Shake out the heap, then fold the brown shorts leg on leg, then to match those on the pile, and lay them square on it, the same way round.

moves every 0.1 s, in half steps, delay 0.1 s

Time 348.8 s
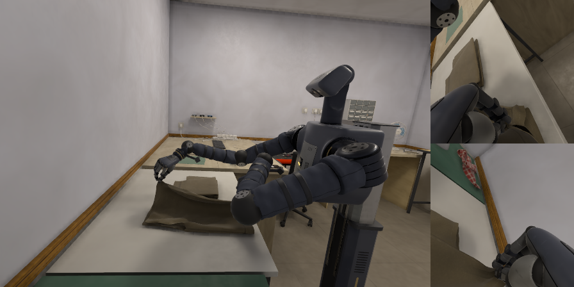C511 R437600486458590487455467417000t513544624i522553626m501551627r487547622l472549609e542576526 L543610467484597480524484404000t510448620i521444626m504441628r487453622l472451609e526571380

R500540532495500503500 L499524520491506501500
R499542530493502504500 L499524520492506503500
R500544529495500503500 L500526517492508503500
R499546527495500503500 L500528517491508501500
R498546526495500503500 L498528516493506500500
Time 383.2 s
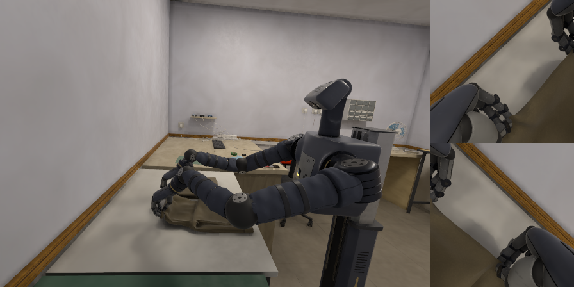C511 R447617493497600494404495472000t516549620i517562626m504557625r487553622l473555609e544588530 L450617448497600507598504483000t521453621i524440626m504445625r487448621l472446609e522570373

R516472502498500501500 L514472500499500503500
R516474502499500503500 L516474502499500503500
R516476502 L516476502
R513480501 L514480500501500502500i498525490m501507497l500501500
R509486499498500501500 L509486499
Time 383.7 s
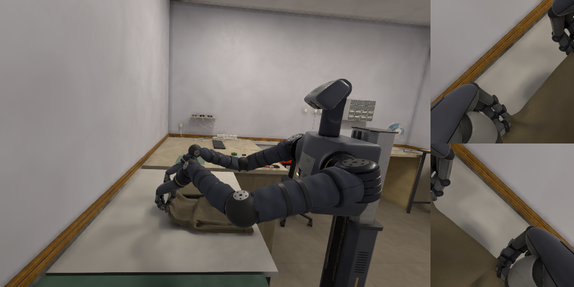C511 R451610493495600494404494472000t516549620i517562626m504557625r487553622l473554609e546587533 L454610448494600508598507483000t523452621i527440627m504448624r487449621l472447609e521567369

R504494499 Lt499476487r500501500
L501498502t496475486m501505497
Li488521492l500501500
Lt500478487m500506497r500501500
hold
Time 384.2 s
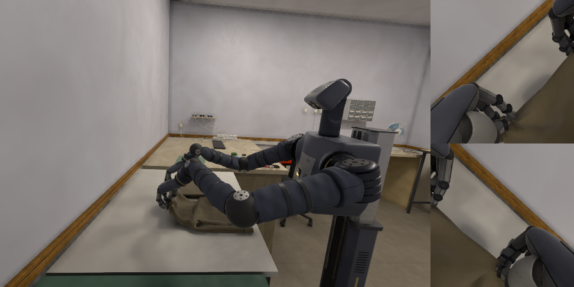C511 R451610493495600493404493472000t516549620i517562626m504557625r487553622l473554609e546588534 L454610448494600508598507483000t519449620i532443626m504448623r487450621l472449609e521567369

Li488521491m500507497
Lr500501500l501501500
hold
L501500497i494524489
Li495526489
hold
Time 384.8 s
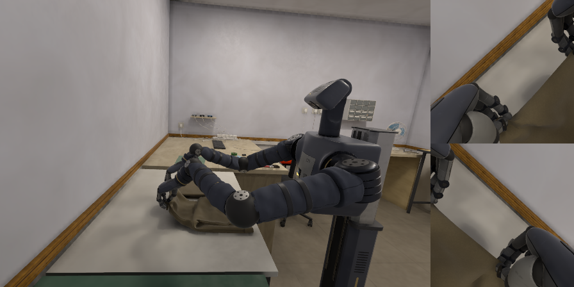C511 R451610493495600493404493472000t516549620i517562626m504557625r487553622l473554609e546588533 L454610448494600508598507483000t516447619i525440627m503447625r487451621l473450609e521567369

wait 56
R503496501 L502496499
R506492501 L504494499
R510486500499500503500 L509488499499500503500
R516482502e510496518 L513482498501500504500
R521476503499500506500 L522476500501500504500
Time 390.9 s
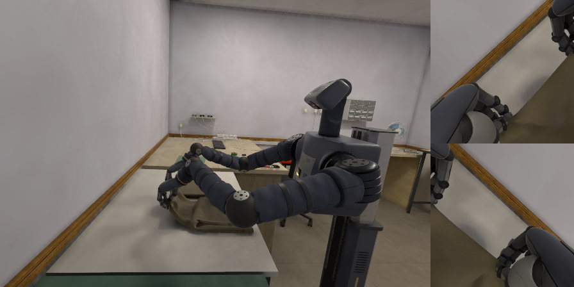C511 R452608493494600493404492472000t516549620i517562626m504557625r487553622l473554609e548587536 L455608448493599508598508483000t516447619i525440627m503447625r487451621l473450609e521567368

R526472502499500506500 L526472499502500506500
R531470503497500507500 L532470500500500507500
R537470501497500507500 L536470500500500507500
R544474504498500508500 L540472502500500507500
R546476503498500508500 L544478501501500509500e503496483
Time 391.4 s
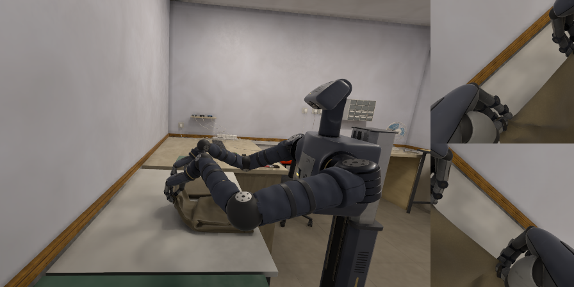C511 R462600494487599491405485473000t516549620i517562626m504557625r487553622l473554609e554588542 L464600448486599509597515483000t516447619i525440627m503447625r487451621l473450609e522566363

R548480503498500508500 L547482502501500509500e503496483
R548482503497500509500 L549484501503500508500e503498486
R551486504496498508500 L552486501502500506500e502498489
R553488503497498507500 L552488501500500507500
R553494503498500508500 L552494501501500509500
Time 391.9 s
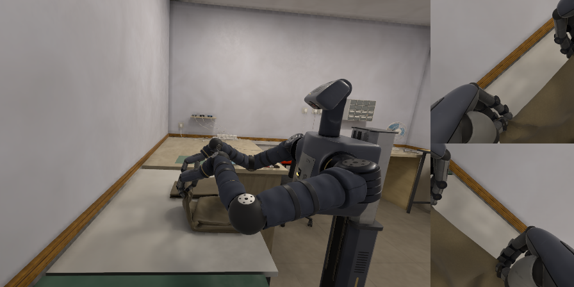C511 R473595495480597489407477473000t516549620i517562626m504557625r487553622l473554609e565590550 L476595449479597511596523483000t516447619i525440627m503447625r487451621l473450609e523565360

R551500504497500509500 L552502501501500509500
R551506504497500509500 L550506502501500509500
R552512506497500509500 L550510502501500509500
R552518506497500509500 L551518504501500509500
R551522504497500509500 L550522502501500509500e505518504
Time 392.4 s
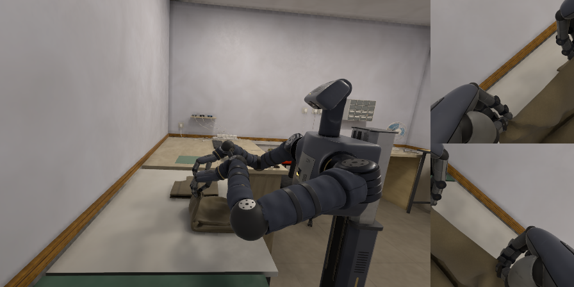C511 R487597496471595486409468473000t516549620i517562626m504557625r487553622l473554609e580592558 L489597450470595512593532484000t516447619i525440627m503447625r487451621l473450609e524570359

R550524502498500508500 L549526501501500509500e505518504
R547528502497500507500 L547528502501500509500e505522504
R543530502496500508500 L543528502501500509500
R541530504497500509500i503476491 L540530502501500509500
R538530503498500508500 L537532501501500509500
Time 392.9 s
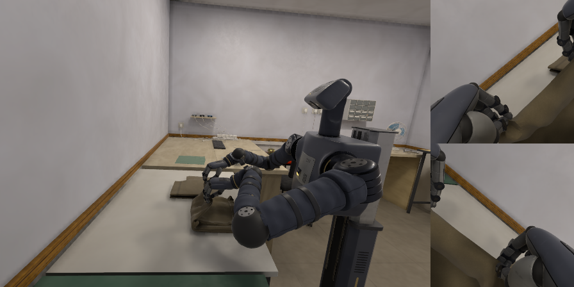C511 R500605496462591484412459475000t517549620i519562626m505557625r487553622l473554609e598592562 L502605451461591514590541484000t516447619i525440627m503447625r487451621l473450609e526576361

R536534502498500508500t503521488r500499500 L536534500500500507500
R532538500497500507500t500522488m500493497 L532538500500500507500
R530540501497500507500l500499500 L530540501500500507500e508524509
R526538502499500506500r500499500 L526538502502500506500e508520509
R522536500499500506500m500494497 L521536503502500506500
